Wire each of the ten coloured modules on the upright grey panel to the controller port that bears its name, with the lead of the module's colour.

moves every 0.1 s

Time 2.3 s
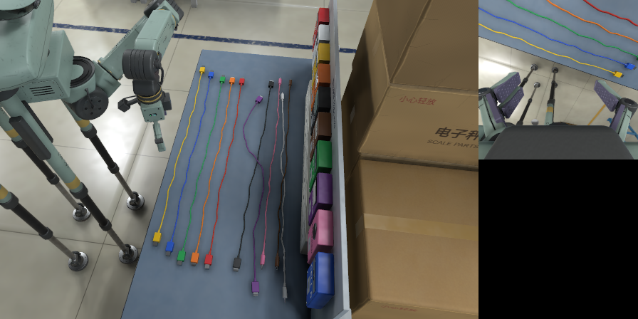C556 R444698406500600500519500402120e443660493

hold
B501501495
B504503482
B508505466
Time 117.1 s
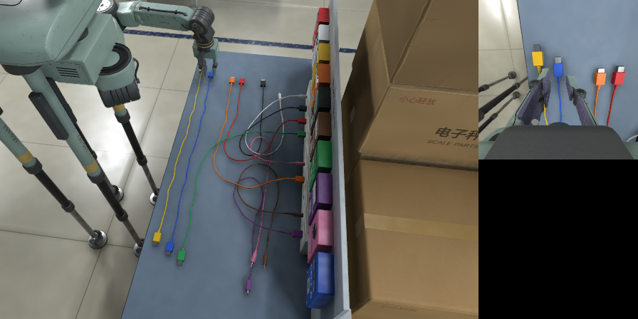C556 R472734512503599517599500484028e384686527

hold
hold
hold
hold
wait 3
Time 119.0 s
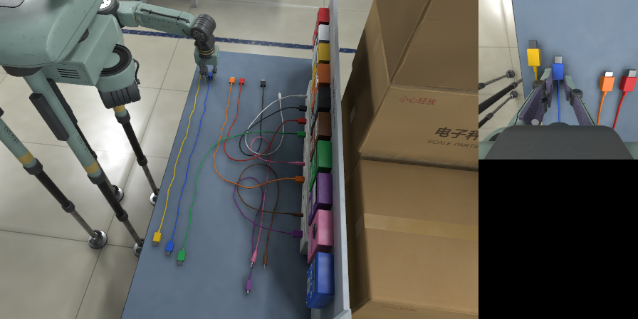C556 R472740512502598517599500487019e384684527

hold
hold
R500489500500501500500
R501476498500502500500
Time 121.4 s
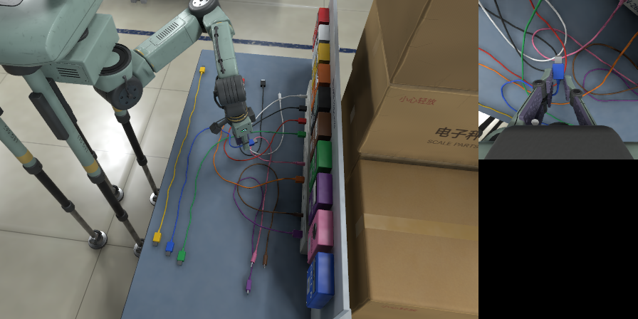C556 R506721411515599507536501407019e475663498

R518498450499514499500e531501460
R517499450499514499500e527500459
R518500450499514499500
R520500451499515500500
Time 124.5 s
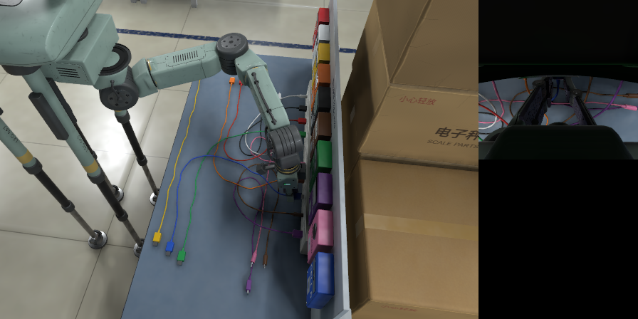C556 R539729373517598497486500401019e497672459

R508501500500500498500
R509501500
R510501500500499498500
R512501500
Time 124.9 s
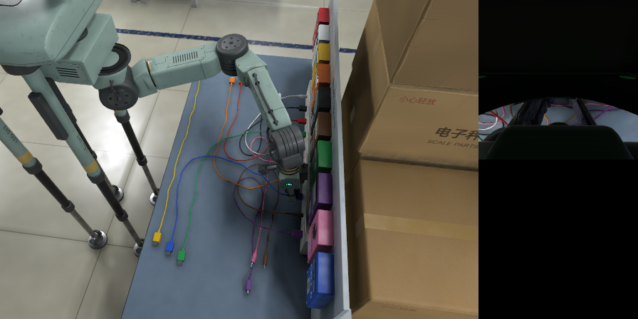C556 R540729373517598498486500401019e497673458

R512501500
hold
R508501501499500497500
hold
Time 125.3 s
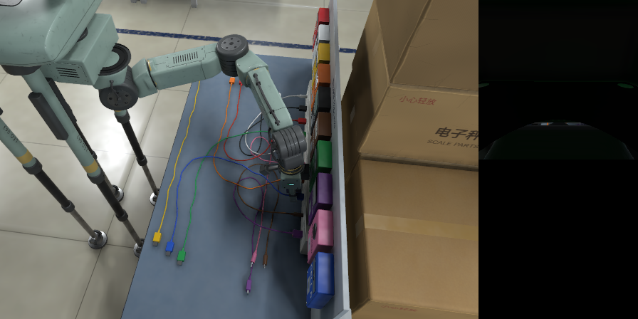C556 R541729373517598497487500401019e497673458

hold
R505501500500500499500
R501500500500500501500
R499500500500500501500
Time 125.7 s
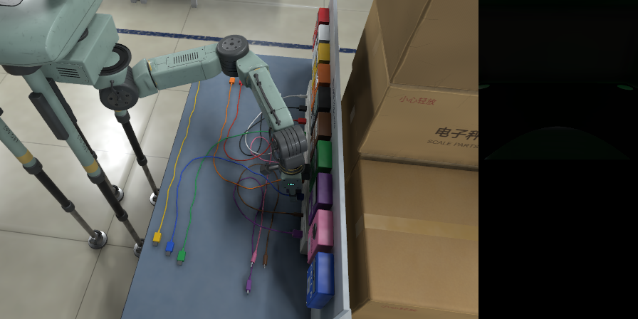C556 R541729373516599497487500401019e497673458

R499500500
hold
R499500500
R499500500500500501510
R499500500500500501509
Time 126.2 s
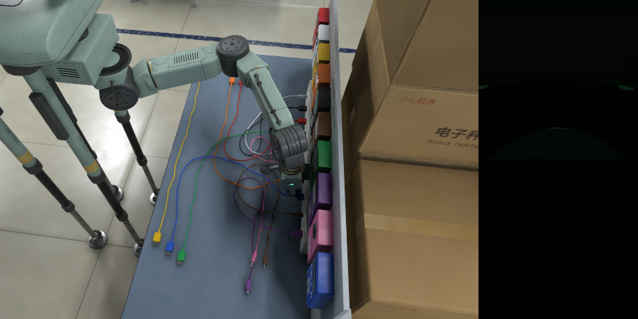C556 R541729373516599497487500401023e497673458

hold
hold
hold
hold
R492490501500501500500e498491503
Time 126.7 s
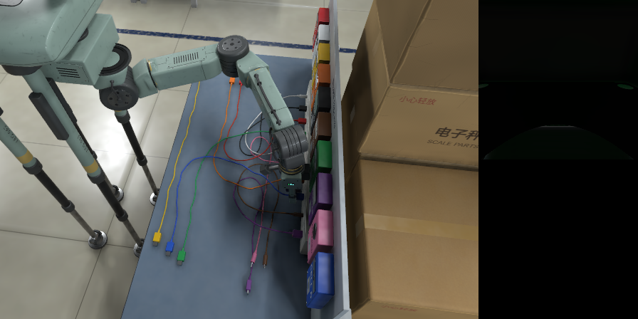C556 R541729373515599497487500401028e497673458

R483480502500503500500e496485507
R474476502500509499500
R467478501500515500500
R463486498500518500500
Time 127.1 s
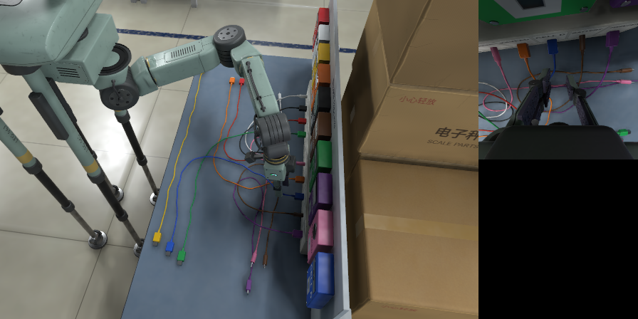C556 R528719373516599495471499404028e495668463

R460493493500519500500e497496507
R460499490500518501500e499498501
R459501488500518501500e500499499
R458503488500518500500
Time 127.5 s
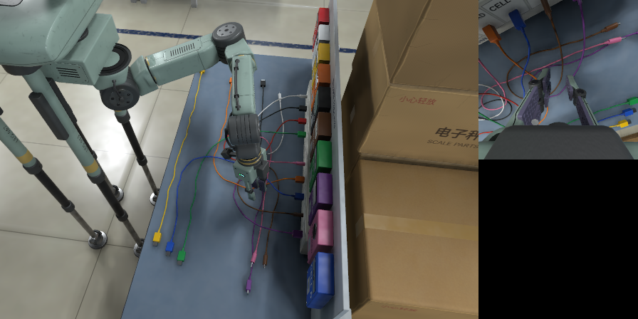C556 R510719369514599491445500416028e494667465

R458503488500518500500
R457503487500518501500
R459503487500518501500
R458504487500518501500e503501488
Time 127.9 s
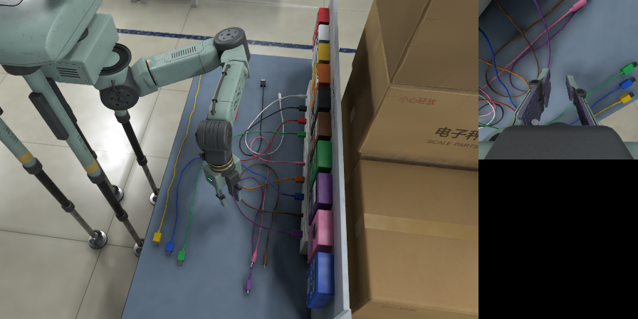C556 R494720364511599488427500432028e496668461

R458504487500518500500e503499486
R458503488500518500500e504502484
R457503487500518501500e504502480
R458503487500518501500e504502479
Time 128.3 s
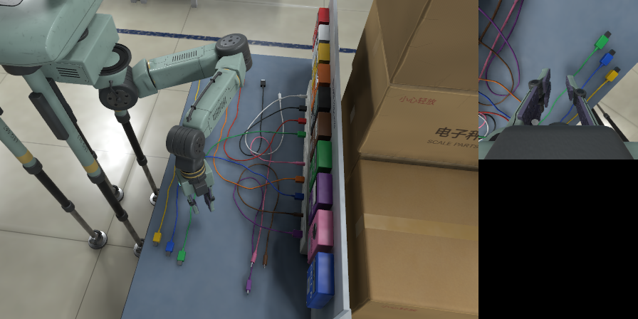C556 R475721359508599485411500455028e497668454

R458503487499518500500e503501477
R458504488499518500500
R461504489500518500500
R461504489500519501500
